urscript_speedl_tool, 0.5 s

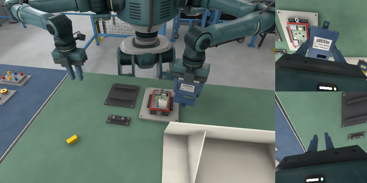R -258 435 558, 0 100 -1, 98 0 -17, 24. L 167 457 484, 0 100 0, 94 0 -35, 72. Base. Camera 1400, -2 68 73, 100 3 0

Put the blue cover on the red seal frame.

speedl(in_tool([0.000, 0.000, 0.000, 0.00, 0.00, 0.00]), a=5) # right
rq_move(200) # right
speedl(in_tool([-0.020, -0.157, -0.006, -0.01, 0.00, -0.29]), a=5) # left
rq_move(111) # left
set_base([0.000, 0.000, 0.000])
